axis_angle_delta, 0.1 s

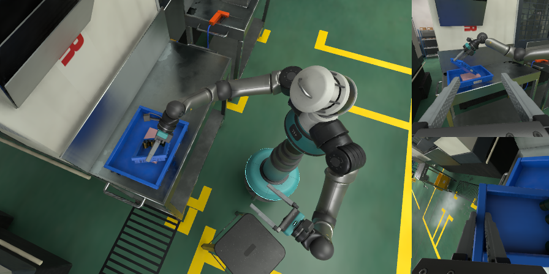R 668 -142 1054, 71 37 -60, -22 -69 -69, 16. L 347 183 1138, 39 -92 -7, -92 -40 5, 80. Camera 564 253 1983, -14 -38 -91, -92 39 -2

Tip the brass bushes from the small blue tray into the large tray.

right position: 0.1 -1.3 1.4; rotation: 0.95 -0.33 0.00 8.6; gripper: 0.0
left position: 0.0 0.0 0.0
